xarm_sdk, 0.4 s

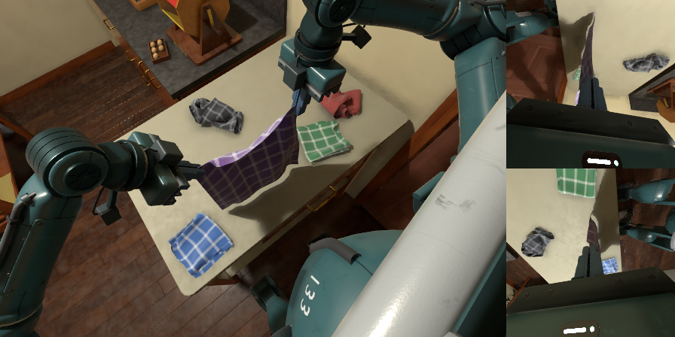R 390 -144 1115, 3 12 -99, -100 -2 -3, 2. L 391 100 1112, 6 -50 -87, 100 2 5, 2. Base. Camera 153 85 1505, 41 -17 -90, -56 -83 -9
right.set_servo_cartesian([390.3, -144.0, 1115.0, -178.0, 6.9, -88.5])
right.set_gripper_position(14)
left.set_servo_cartesian([390.6, 100.1, 1111.7, 176.4, 29.8, 89.6])
left.set_gripper_position(14)
base.move(0.0, 0.0, 0.0)

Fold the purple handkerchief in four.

right.set_servo_cartesian([390.2, -143.9, 1115.1, -177.9, 7.0, -88.5])
right.set_gripper_position(0)
left.set_servo_cartesian([390.5, 100.1, 1111.8, 176.4, 29.7, 89.6])
left.set_gripper_position(40)
base.move(0.0, -0.1, 0.0)
